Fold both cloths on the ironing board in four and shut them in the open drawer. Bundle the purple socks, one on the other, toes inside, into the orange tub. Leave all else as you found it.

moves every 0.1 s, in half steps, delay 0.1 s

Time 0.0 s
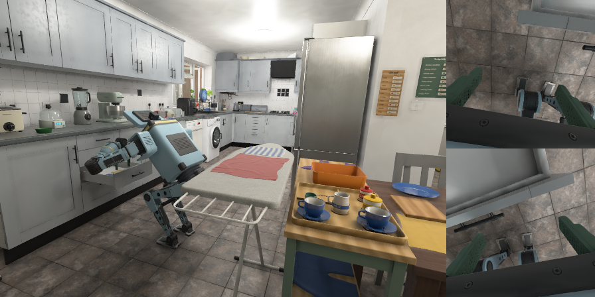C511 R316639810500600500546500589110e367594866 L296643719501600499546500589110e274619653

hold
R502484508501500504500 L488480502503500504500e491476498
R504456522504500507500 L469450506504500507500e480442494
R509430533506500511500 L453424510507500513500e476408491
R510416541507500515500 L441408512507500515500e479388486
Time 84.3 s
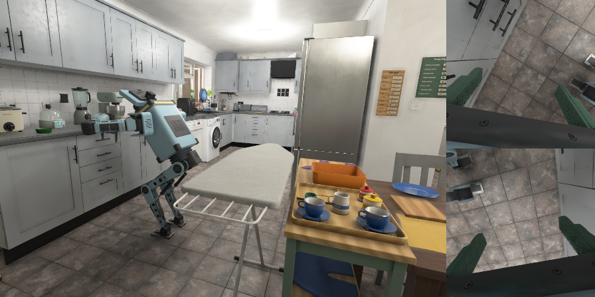C511 R292576837500600500407500538110e342538893 L254588762490598517598513483110e257547680

L533428481471534486500e492444542
L518458488482520491500e498458521
Le500484508
hold
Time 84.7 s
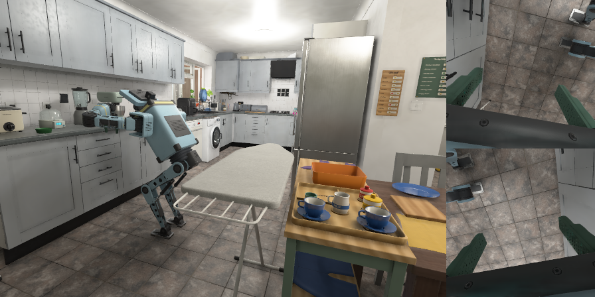C511 R292576837500600500407500538110e342537893 L260575759500600500593500462110e256539685

hold
R500498500 L500498500
R500490500e496510499 L500490500500500502500e499508504
R500476500e491514496 L500476500e498510509
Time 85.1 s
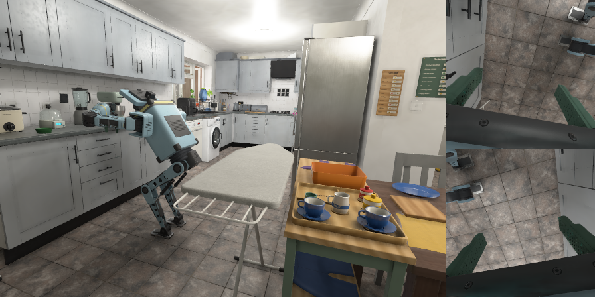C511 R292576837500600500407500538110e342538893 L260575759501600500593499463110e256539685

R500462500e490506492 L500464500e498504513
R500452500e490496490 L500452500e501494514
R500446500500500502500e492484489 L500446500e503480514
R500454500e496480491 L502454500e504478509
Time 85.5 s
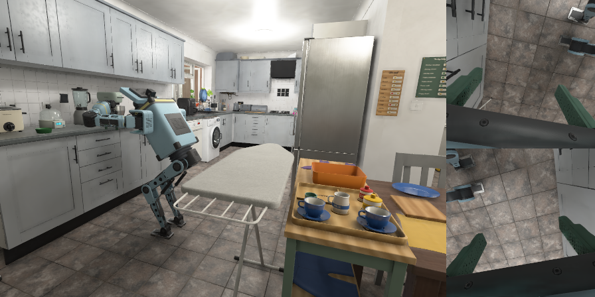C511 R292567837500600500407500538110e340538891 L259567759500600500593500462110e256539688

R500458500e496476493 L500458500e504476507
R500464500e496478493 L498464500e503478505
R500466500e496480493 L500466500e503480505
R500468500e498480492 L500466500e503478505
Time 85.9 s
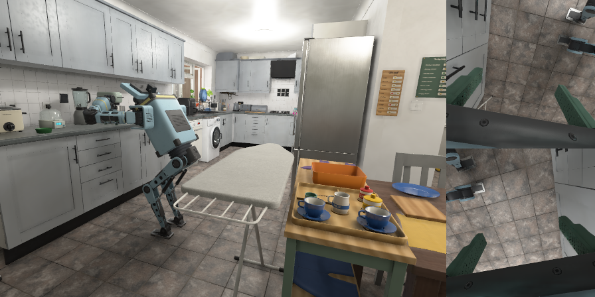C511 R292557837500600500407500538110e339533889 L259557759500600500593500463110e257533690

R500464500e496478493 L500464500e505474505
R500464500e496478493 L500466500e505470503
R500474500e501478494 L500474500e504474501
R500488500500500498500e505480497 Le505478497
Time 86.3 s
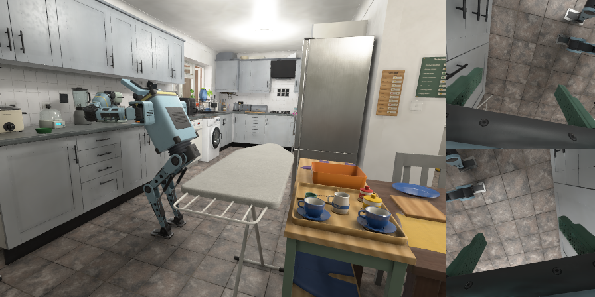C511 R292550837500600500407500538110e339529888 L259550759500600500593500462110e257529690

L500498500500500498500
hold
hold
hold
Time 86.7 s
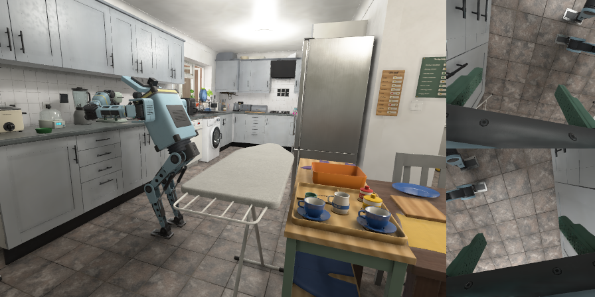C511 R292549837501600500407501538110e340527888 L259549759501600500593499462110e258526690

hold
B498499501
B493497504
B487494509
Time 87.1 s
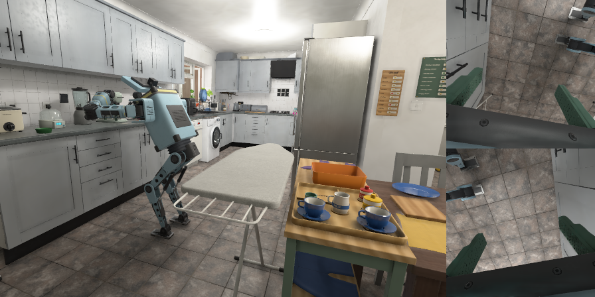C511 R292549837501600500407500538110e340527888 L260548759501600500593499463110e258526690

R504498499 B480491513
B474487517
B468484520
B462482524
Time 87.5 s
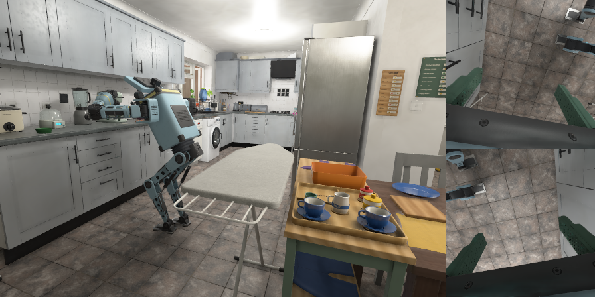C511 R298549834501600500406501534110e344527887 L268548755501600500594499466110e270526686

B457480527
B453477530
B449474533
B445472535
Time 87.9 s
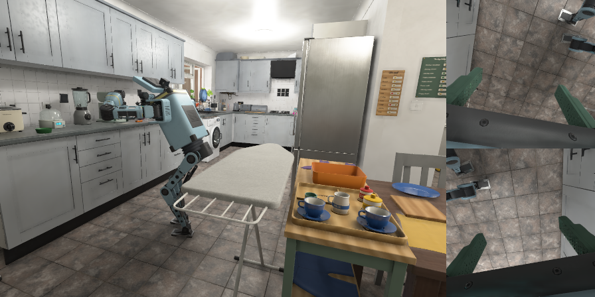C511 R312549829501600500404501526110e354527885 L289548747501600500596499474110e296526679

B442471537
B439470539
B438469540
B437468541
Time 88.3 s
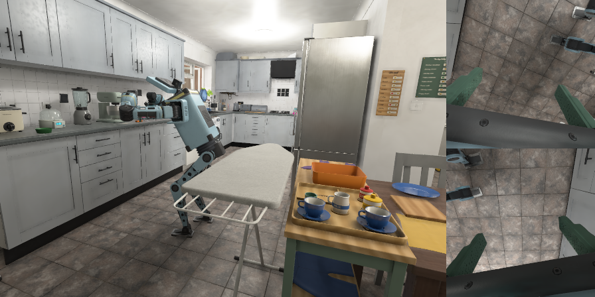C511 R332549824501600500401501515110e367527884 L319548740500600500599500485110e333526673

B437468541
B436468541
B437469540
R500500500 B439470539
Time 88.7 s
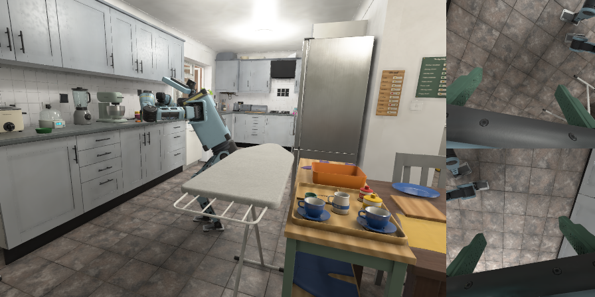C511 R355549821500600500400500503110e382527884 L352548736500600500600500497110e375526671

B442471538
B444472536
B447474534
B451476531
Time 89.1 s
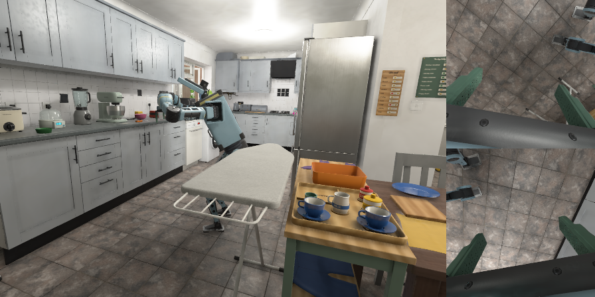C511 R379549820500600500401500490110e399527887 L387548736500600500599500510110e422526675

B456478528
B461481525
B466484522
B472486518
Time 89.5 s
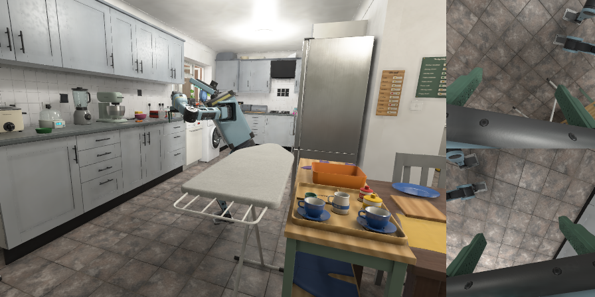C511 R395549822500600500402500482110e408527890 L410548738500600500598500518110e448526680

B478489514
B484493510
B491496506
B496499502
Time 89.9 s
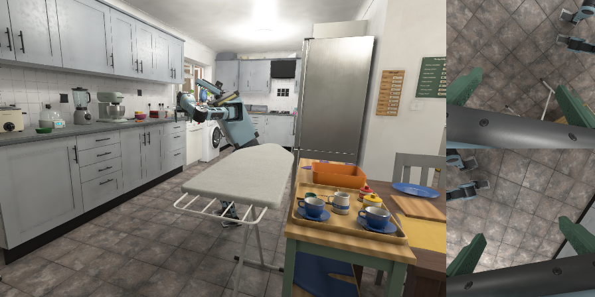C511 R402548823500600500403500478110e412527891 L420548740500600500597500522110e459526683

B496502501
B490506503
B482509505
B475512506
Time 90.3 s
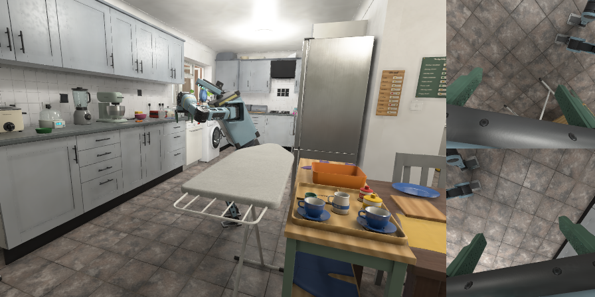C511 R403549822501600500403501477110e414527890 L422549739501600500597499523110e461526682

B469516508
B463519510
B458521511
B453523512
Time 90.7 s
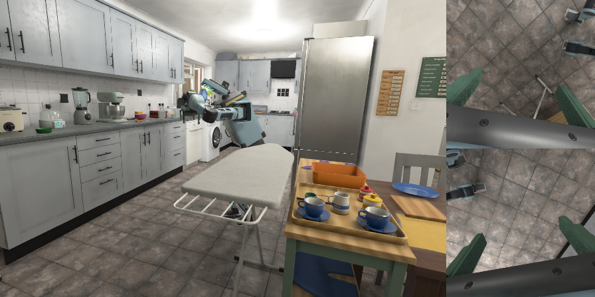C511 R417549816501600500403501475110e426527884 L438548733501600500597499525110e478526677

B449525513
B446527514
B443529515
B440531516
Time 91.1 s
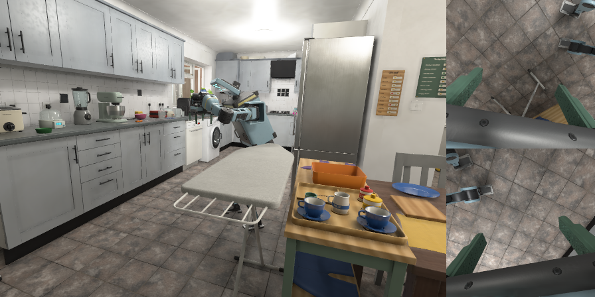C511 R441549806500600500404500471110e447527875 L465548725501600500596499529110e507526670

B438531516
B436531516
B436532516
B437532516
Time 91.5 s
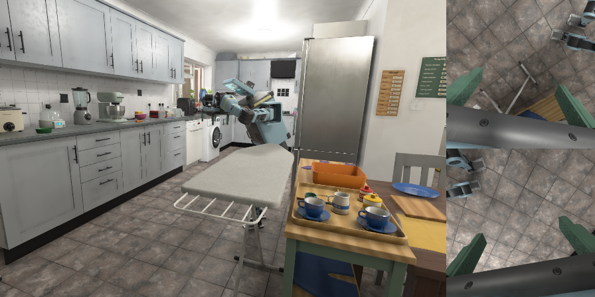C511 R475549794500600500406500466110e480527862 L503548714500600500594500534110e553526661

B439531516
B441529516
B443528515
B446527514
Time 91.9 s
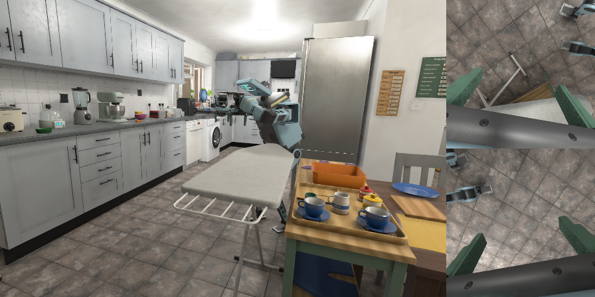C511 R501549785500600500408500462110e500527855 L533548707500600500592500538110e580526657

B450525513
B455523512
B460521511
B465518509
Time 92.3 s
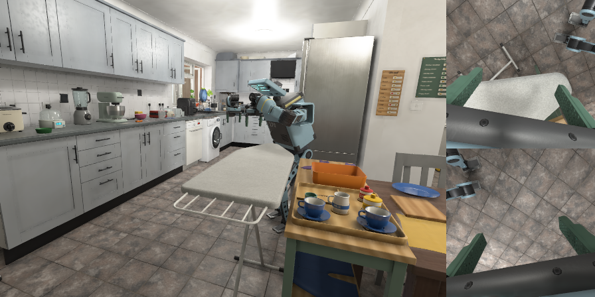C511 R527548779500600500409500458110e522527848 L562548702500600500591500542110e611526653

B471514507
B477511506
B484508505
B491505503
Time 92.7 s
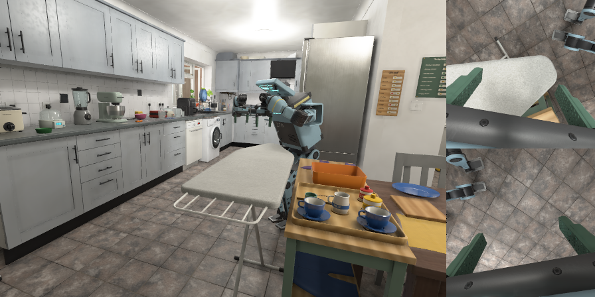C511 R542548776500600500410500456110e536527845 L579548699500600500590500544110e629526652

hold
hold
hold
hold
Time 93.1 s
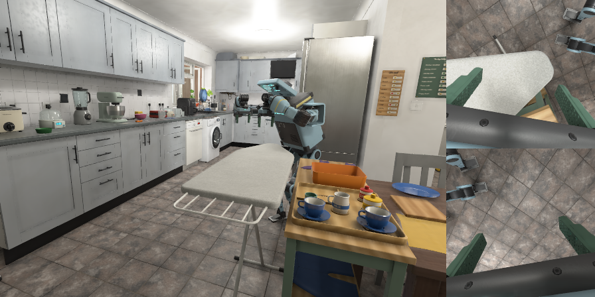C511 R544549775500600500410500455110e538527844 L581548699500600500589500545110e632526652

hold
hold
B500502503
B501506507
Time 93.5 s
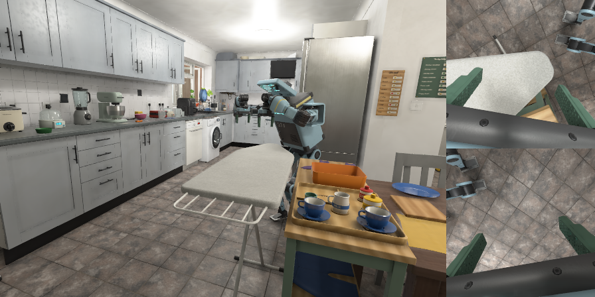C511 R544549775500600500410500455110e538527844 L581548699500600500589500545110e632526652

B502510512
B502513516
B502517520
B503520523
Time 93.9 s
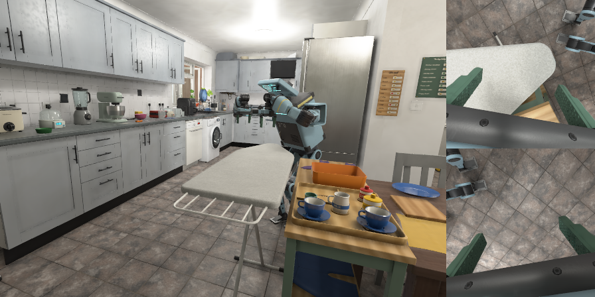C511 R546549767500600500412500452110e537527836 L585548692500600500588500548110e638526647

B503523527
B503526531
B504528534
B504530537
